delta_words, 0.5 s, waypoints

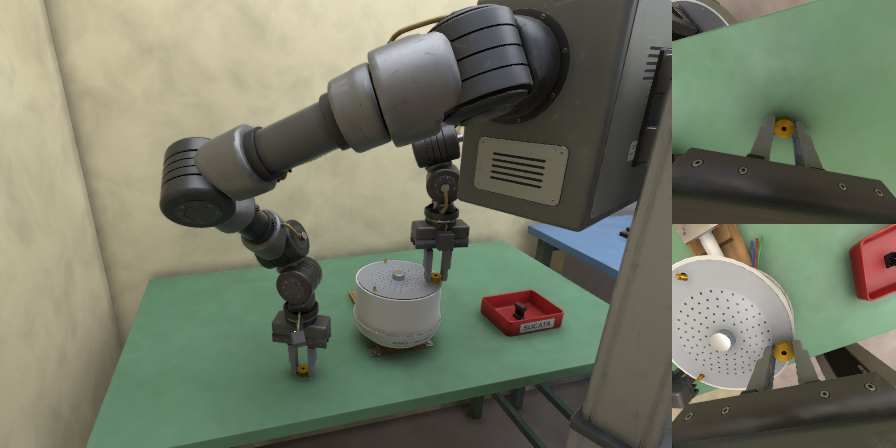R 216 415 795, 0 100 0, 100 0 8, 25. L -71 580 695, 0 100 0, -98 0 21, 25. Base. Camera 596, 0 35 94, 100 0 0

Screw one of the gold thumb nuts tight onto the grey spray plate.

R right 0 cw 67 close 25 L down 1 tipaway 0 close 25 B500500500
